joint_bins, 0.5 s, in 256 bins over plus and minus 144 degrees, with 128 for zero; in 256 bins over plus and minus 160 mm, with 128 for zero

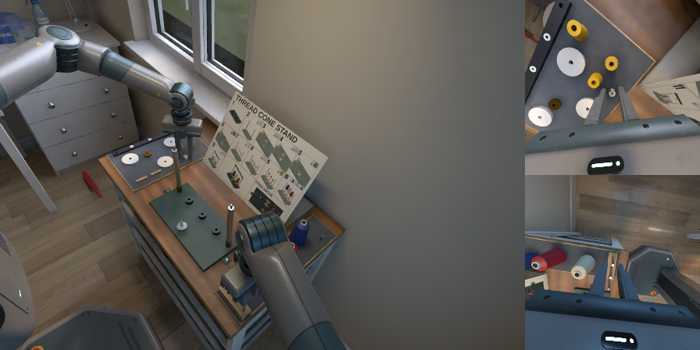R joints 83 55 -84 129 -93 92 -19, 470 -260 132, 0 0 -100, -100 -5 0, 22. L joints 90 46 -109 91 -91 70 -88, 641 325 24, 0 0 -100, 74 -68 0, 28. Torso joints 654. Base. Camera 269 -418 798, 52 46 -72, 75 -64 13

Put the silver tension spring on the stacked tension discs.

128 128 128 128 128 128 128 45 128 128 128 128 128 128 128 0 128 128 128 128
